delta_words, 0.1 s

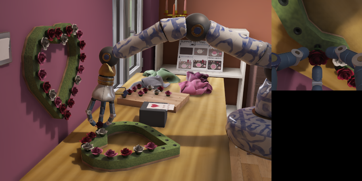R -130 455 1190, -14 99 -7, 0 -7 -100, 31, tips 0 -23 146, 21 13 146, -20 12 146. Base. Camera 529, 0 27 96, 100 -1 0

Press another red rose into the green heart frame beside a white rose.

R right 1 down 10 close 2t500500500m500500500 B500500500
